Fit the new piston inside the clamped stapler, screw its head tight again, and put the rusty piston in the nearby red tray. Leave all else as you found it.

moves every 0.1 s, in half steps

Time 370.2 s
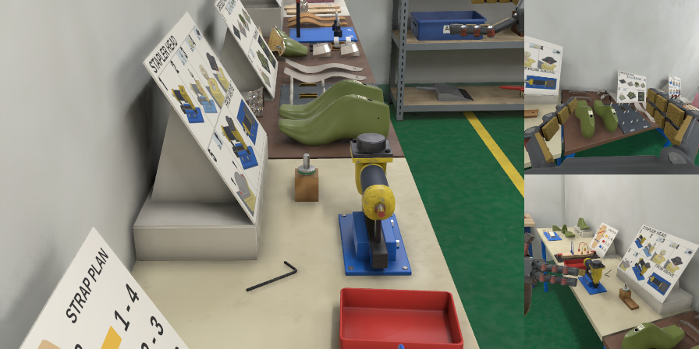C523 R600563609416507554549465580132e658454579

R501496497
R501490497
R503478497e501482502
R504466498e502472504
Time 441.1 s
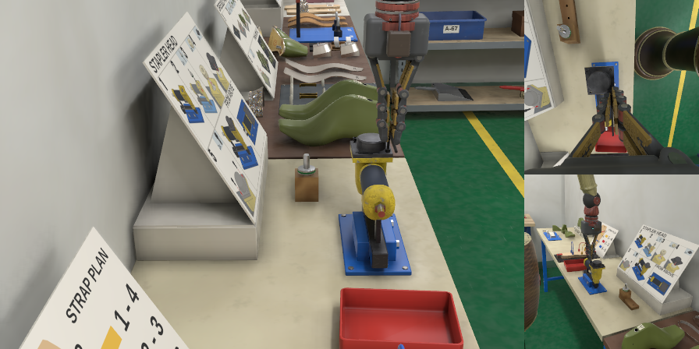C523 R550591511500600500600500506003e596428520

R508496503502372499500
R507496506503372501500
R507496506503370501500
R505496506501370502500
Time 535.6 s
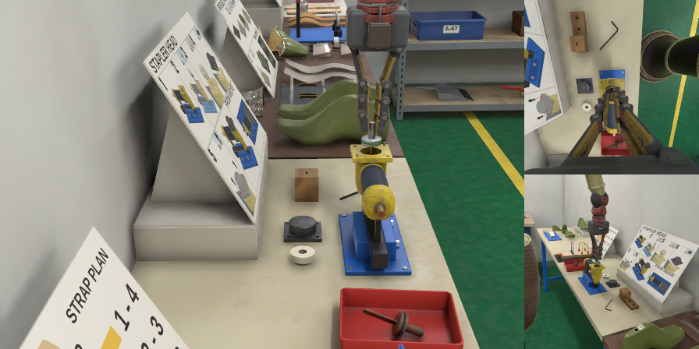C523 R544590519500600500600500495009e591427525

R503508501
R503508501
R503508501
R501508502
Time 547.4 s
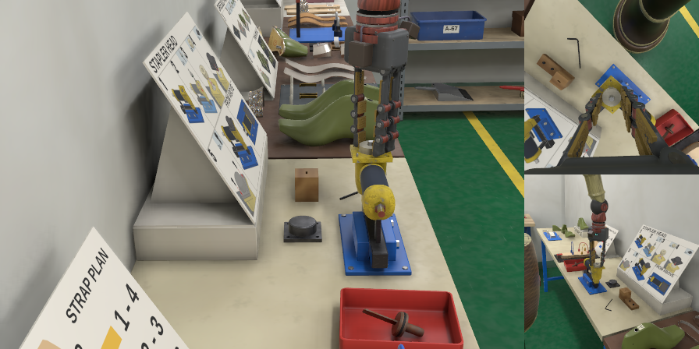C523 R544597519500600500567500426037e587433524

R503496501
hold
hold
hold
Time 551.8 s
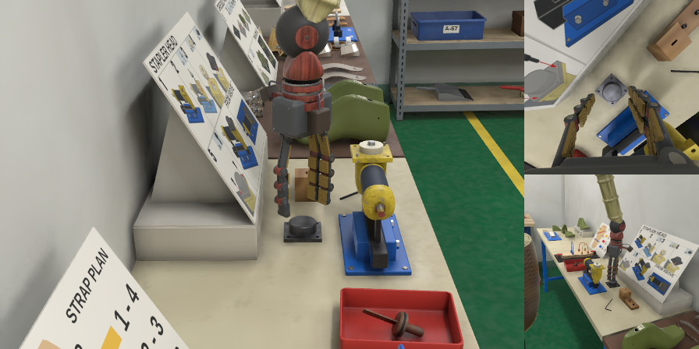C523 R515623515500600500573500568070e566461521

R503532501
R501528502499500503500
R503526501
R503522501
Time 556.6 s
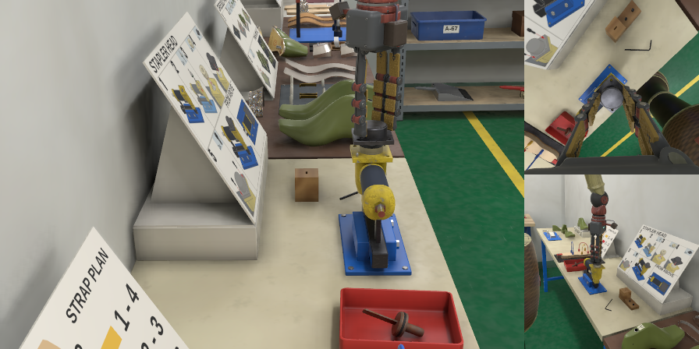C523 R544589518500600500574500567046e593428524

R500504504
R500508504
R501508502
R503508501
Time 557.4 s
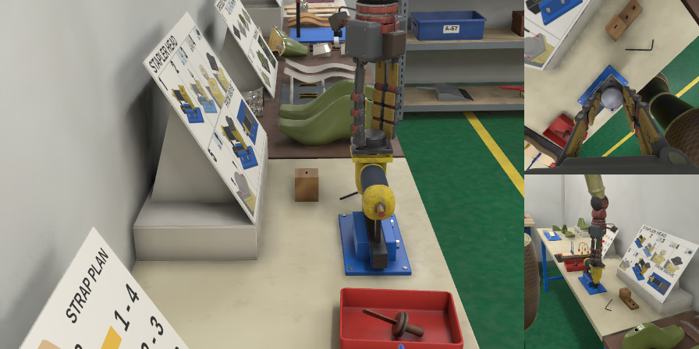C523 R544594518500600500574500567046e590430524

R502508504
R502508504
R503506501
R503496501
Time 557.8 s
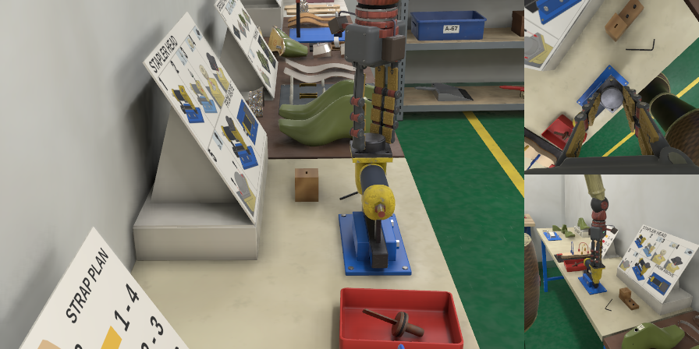C523 R544595519500600500574500567046e589432524

hold
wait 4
R503496503500500500518
hold
hold
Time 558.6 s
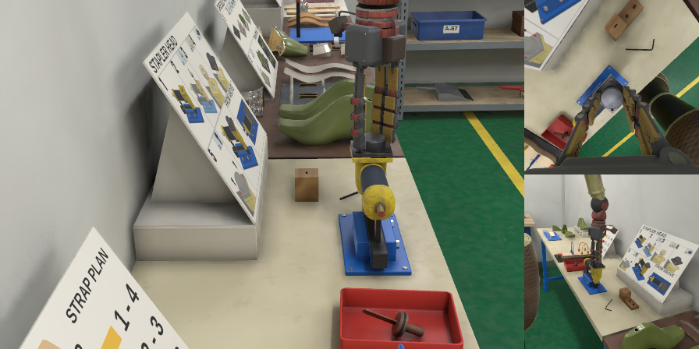C523 R544595519500600500574500567046e589432524

hold
hold
hold
hold
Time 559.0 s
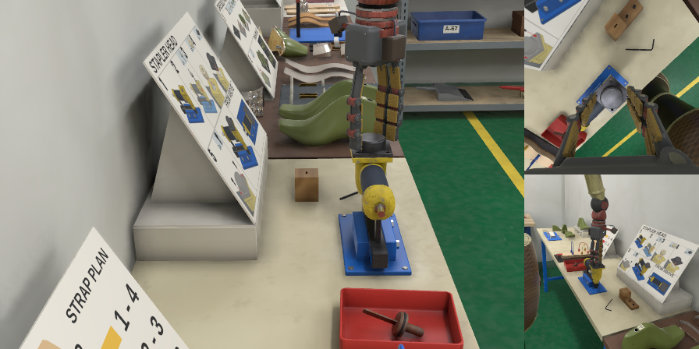C523 R544595519500600500574500567064e589432524

hold
R502476504
R499458512498502501460
R484458538499510503460
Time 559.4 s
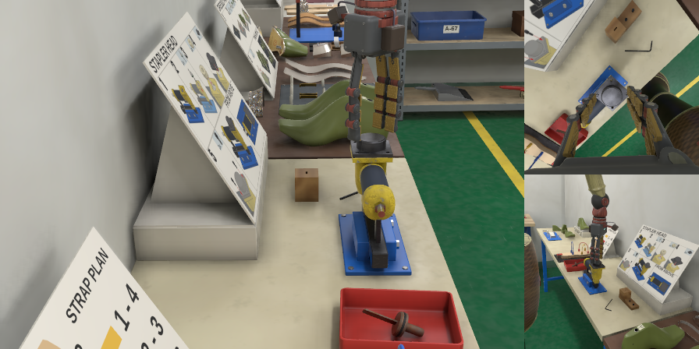C523 R543590520500600500575500567064e592429525

R474478569500520500460
R460494600500530500500
R450502613500534500460
R452508616500534500460
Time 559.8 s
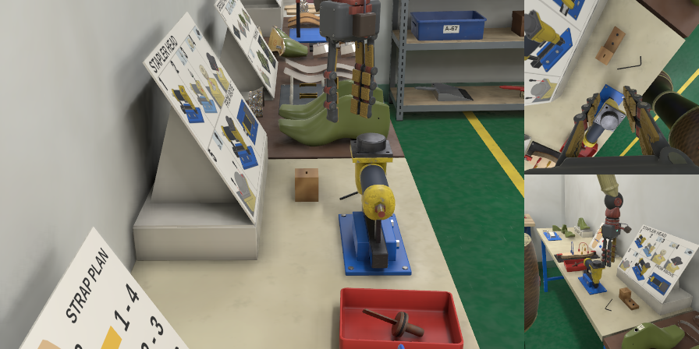C523 R535590539500600499586500550044e589430535

R455512613503534501464
R460526604503532501500
R463542594501528502500
R468568580501522502500
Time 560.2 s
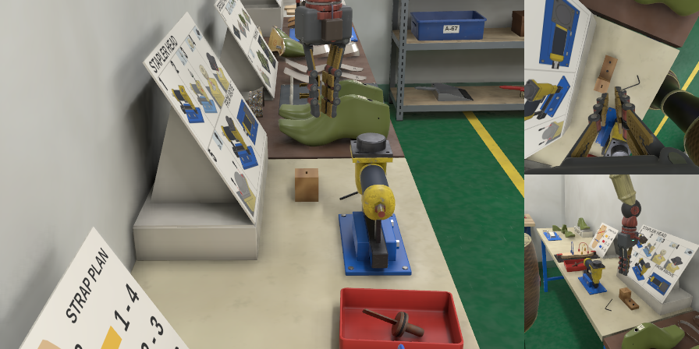C523 R526596558500600499595500531012e583437547

R472586570503518501500
R478596554503514501500
R484592542503510501500
R492578526501506502500
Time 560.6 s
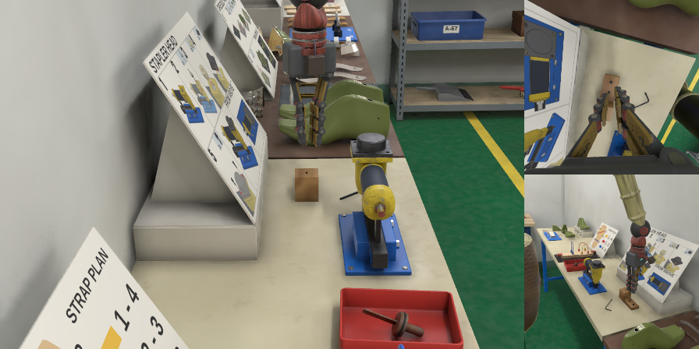C523 R521615569501600499597499522013e573453555

R498564514502504504500
R500552504
R503544501
R500526500
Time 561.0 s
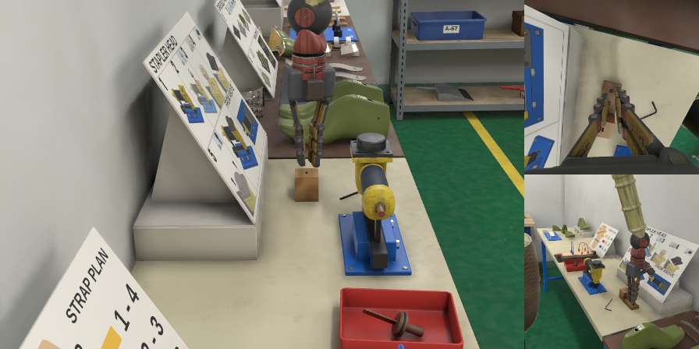C523 R521625570500600500598501521013e569463558

hold
R501498497500500500500
hold
hold
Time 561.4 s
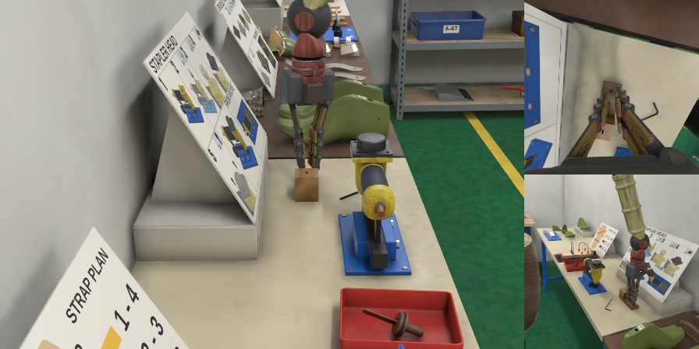C523 R521626570500600500598500521013e568464558

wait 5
R502496499
hold
hold
R501504497
R501512497
R501518497
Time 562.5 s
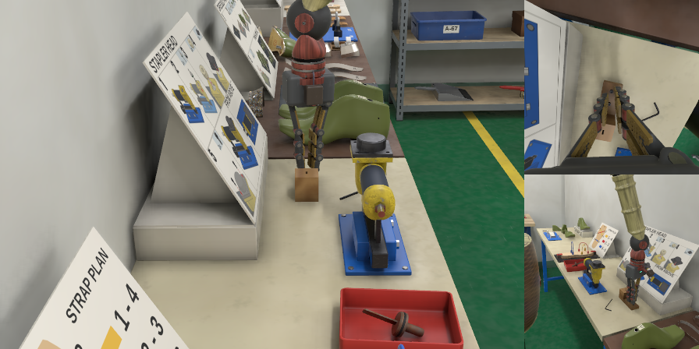C523 R521627570500600500598500521013e568465558

R500516500
hold
hold
R502496499
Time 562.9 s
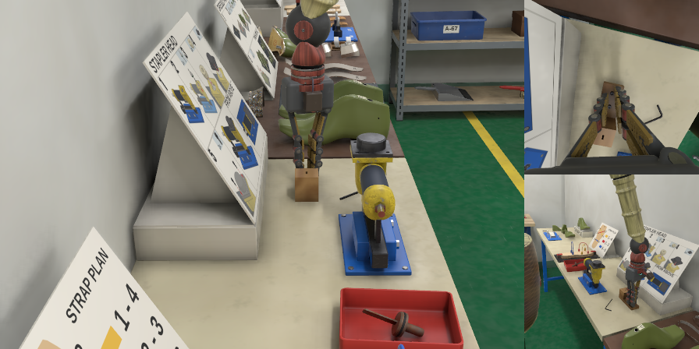C523 R520630570500600500598500521013e567467558

R504498498500500500487
hold
hold
hold
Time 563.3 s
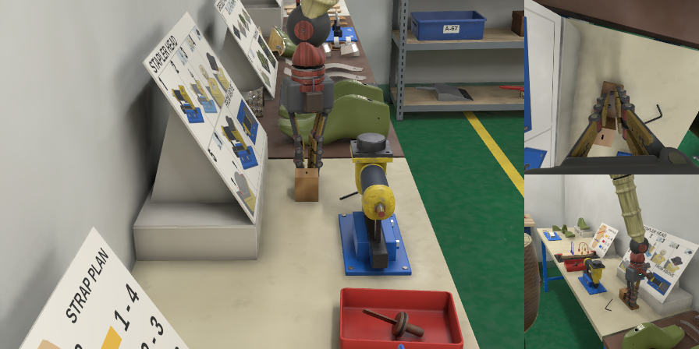C523 R520630570500600500598500521012e567467558

hold
hold
hold
hold
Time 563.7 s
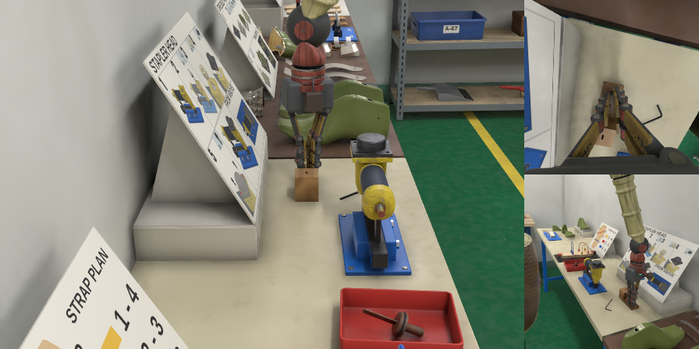C523 R520630570500600500598500521007e567467558

hold
hold
R502482499
R502466499
R500450500
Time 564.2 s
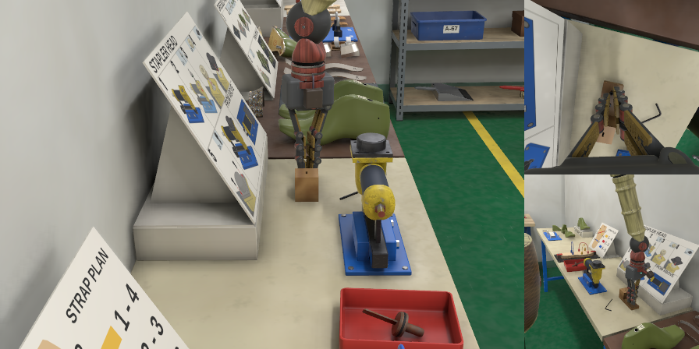C523 R520627570500600500598500521007e568465558

R503450501
R503464501
hold
hold
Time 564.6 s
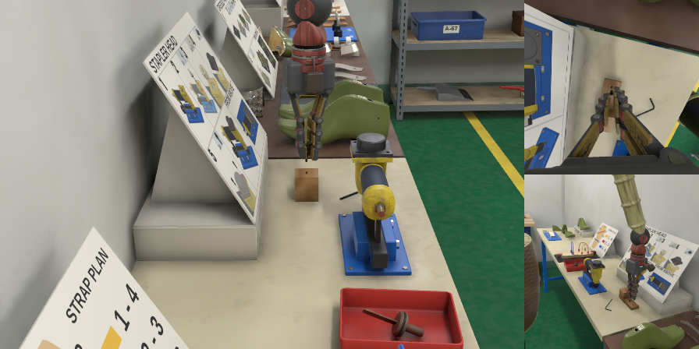C523 R521621570500600500598500521007e570460557

hold
hold
R501470497
R504440494
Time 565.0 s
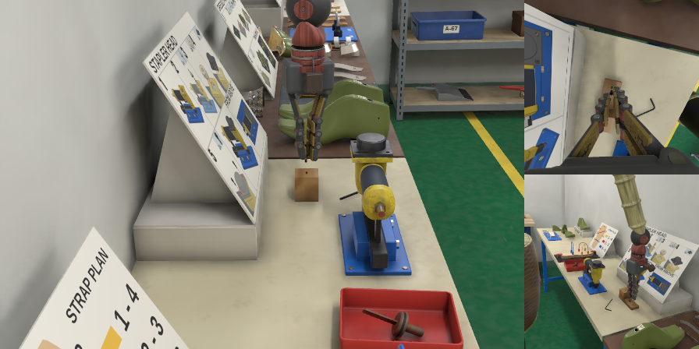C523 R521620570500600500598500521007e570459557

R507410486501502502500
R516400473
R523392459500504500500
R529394447499504498500
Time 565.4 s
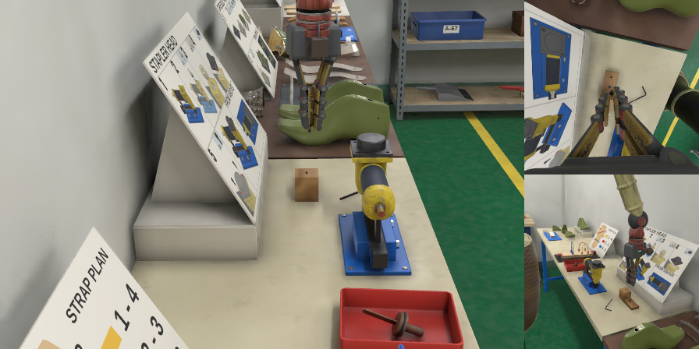C523 R523601565498600500598501520007e579443552

R534410434499504498500
R540430423
R546456409499502498500
R552474397
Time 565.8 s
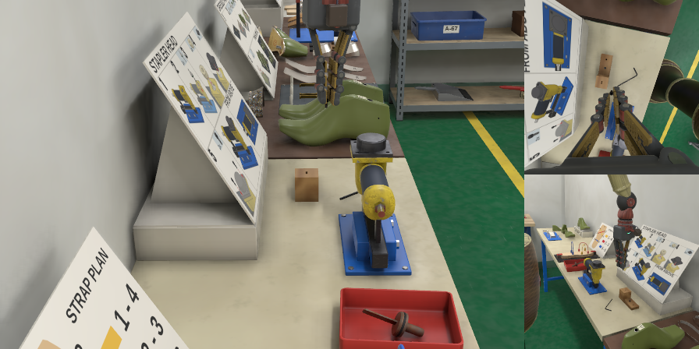C523 R530587550499600501598501518007e589430542

R555490389497502499500
R558496386
R560500385
R559500388
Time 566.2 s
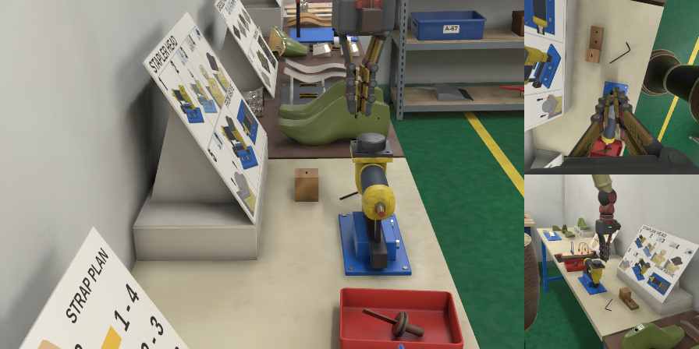C523 R541586528499600501599501517007e595426530

R558502395
R550506407
R534518440497500497500
R515526471
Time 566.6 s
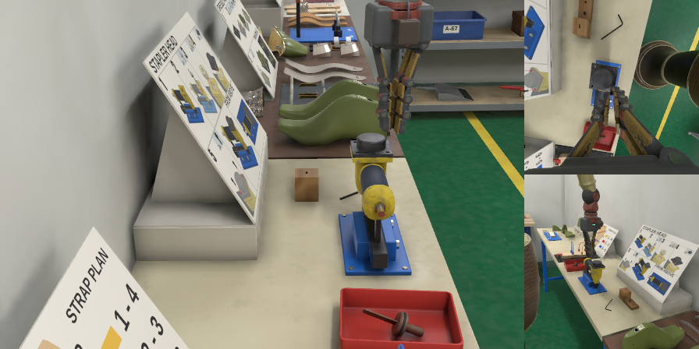C523 R551588510499600501599501517007e598425520

R506522493
hold
hold
hold
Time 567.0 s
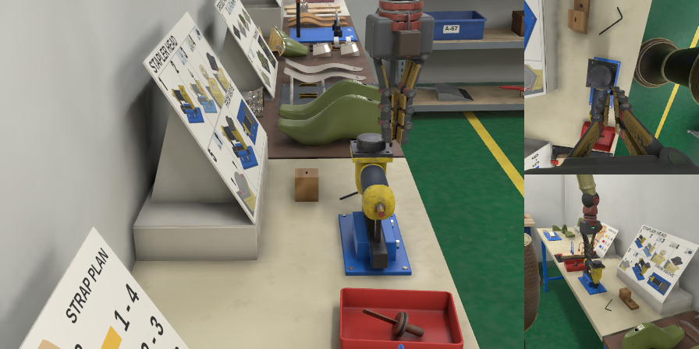C523 R551591509500600500599500517007e596427519

hold
hold
hold
R500498504
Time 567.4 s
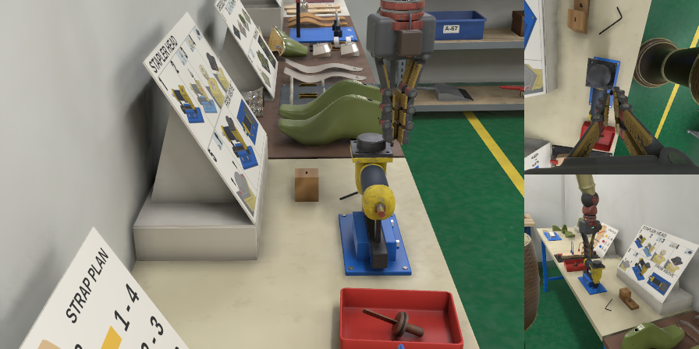C523 R551591509500600500599500517007e596427519

hold
R502498504
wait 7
R503496503
hold
hold
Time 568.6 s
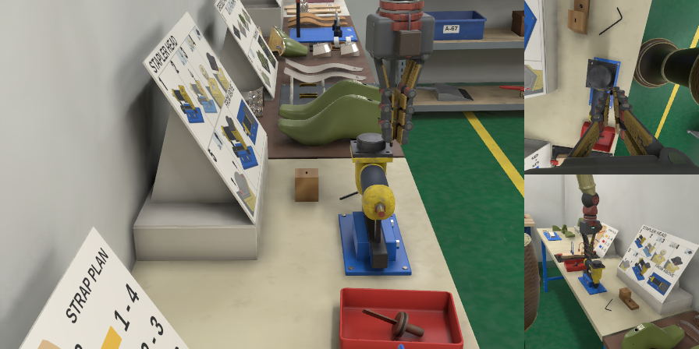C523 R551591510500600500599500517007e596427519

hold
R498502505
R494506507
hold
hold
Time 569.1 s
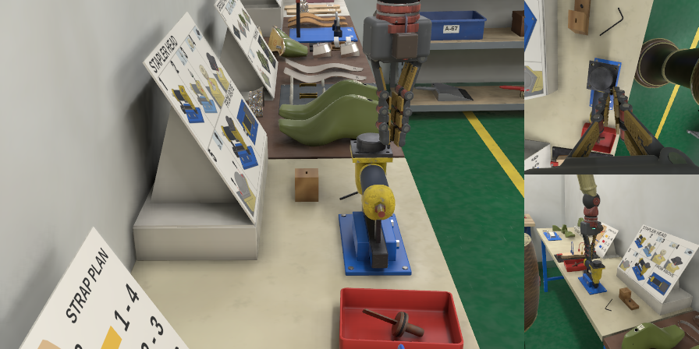C523 R550592510500600500599500517007e595428520

hold
hold
R501500502
R501502502
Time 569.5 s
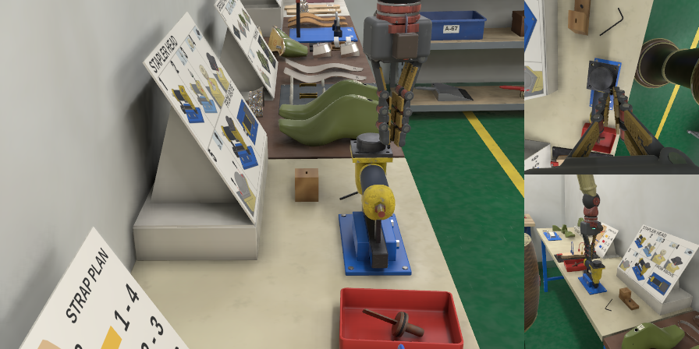C523 R550592510500600500599500517007e595428519

R502506504
R502506504
R502506504
R501504502
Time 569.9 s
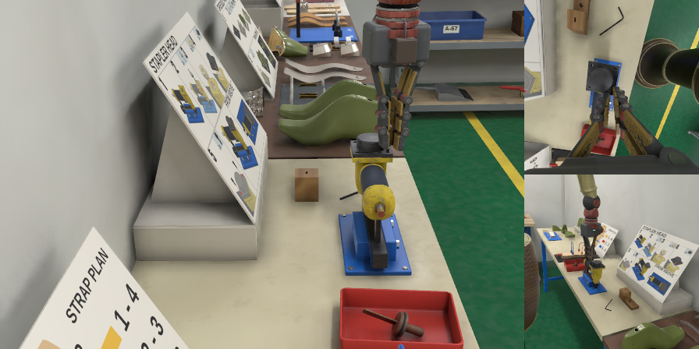C523 R550594511500600500599500517007e593430519

hold
R503500501
hold
hold
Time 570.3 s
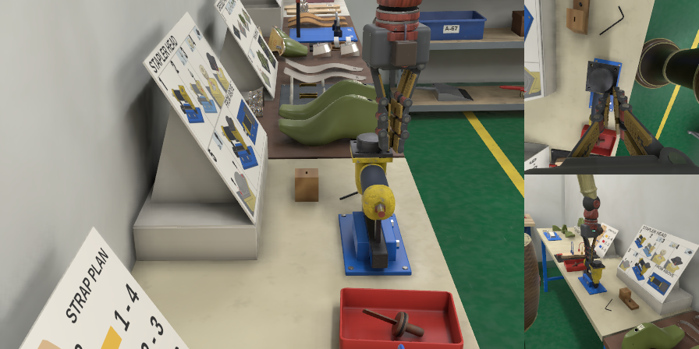C523 R550595510500600500599500517006e593430519

hold
R501496502500500500510
R501496502500500500507
hold
hold
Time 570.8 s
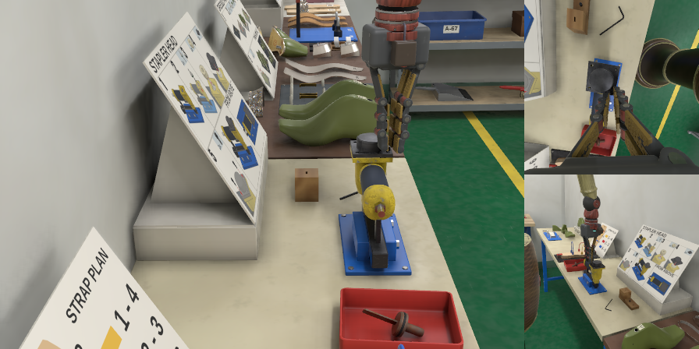C523 R550595510500600500599500517011e593430519

hold
hold
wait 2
R502476505
R497456512500496500500
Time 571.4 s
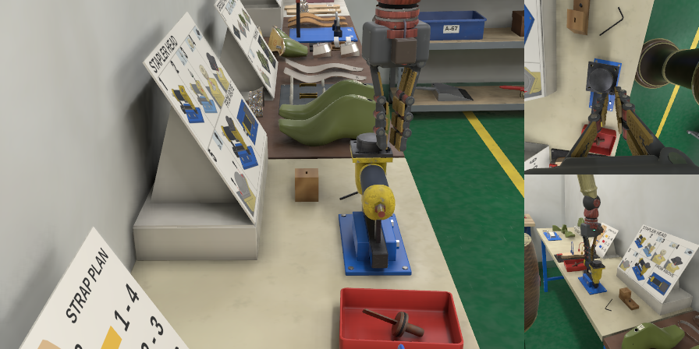C523 R550592511500600500599500517013e594430519

R478458543501482502500
R462480576500466500500
R446498604500456500500
R436504615500450500500
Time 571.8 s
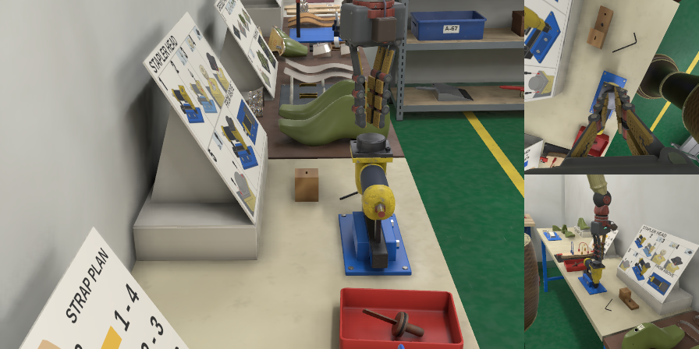C523 R541589526500600499592500539013e593428528

R437508617503448501500
R440510615503448501500
R445520606503452501500
R451538599503458501500
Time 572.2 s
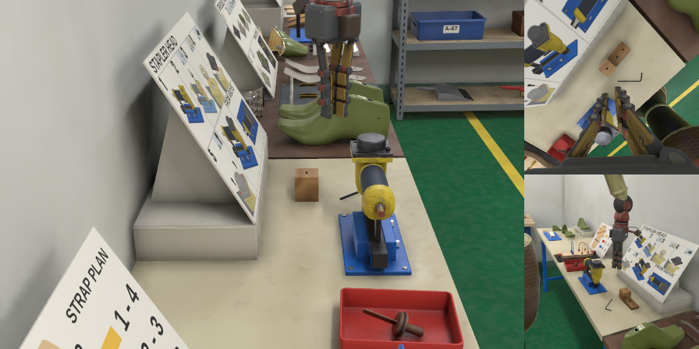C523 R529592547500600499573501568013e586434540

R456564586503464501500
R460584577503470501500
R467596563503478501500
R475596551503482503500
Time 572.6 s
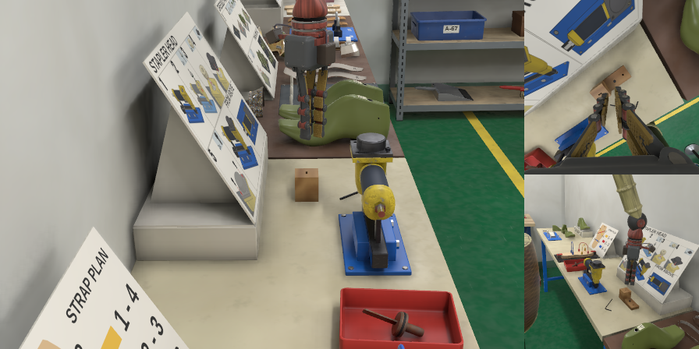C523 R520609562501600499559500581013e575448550

R486584533502488504500
R493568519501492502500
R499556507
R501548502
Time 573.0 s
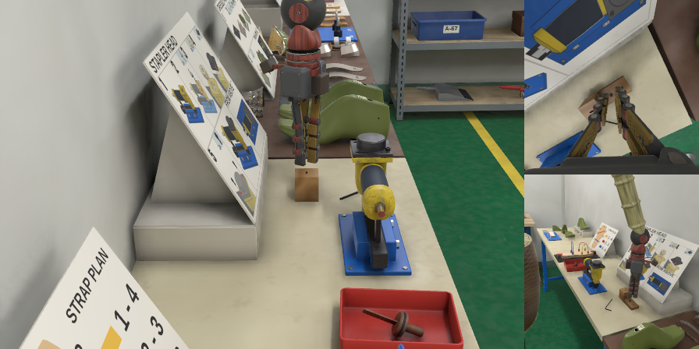C523 R519623565501600499555501584013e569461554

R502530499
hold
hold
hold
